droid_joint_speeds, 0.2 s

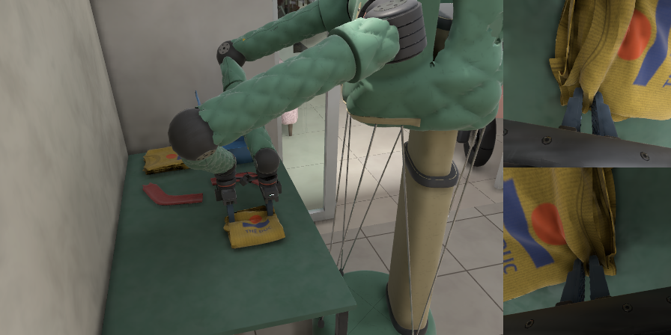R joints 72 11 -127 111 54 -62 99, 427 90 27, 0 1 -100, 29 -96 -1, 8. L joints 75 29 -125 106 64 -66 -75, 563 126 23, -6 20 -98, -28 94 21, 13. Torso joints 911. Base. Camera 303 1301 923, 12 -86 -50, -99 -10 -7

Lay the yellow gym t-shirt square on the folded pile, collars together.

[0.00, 0.00, 0.00, 0.00, 0.00, 0.00, 0.00, 0.96, 0.01, -0.02, -0.02, -0.01, 0.03, -0.04, -0.04, 0.94, 0.000, 0.000, 0.000, 0.00]
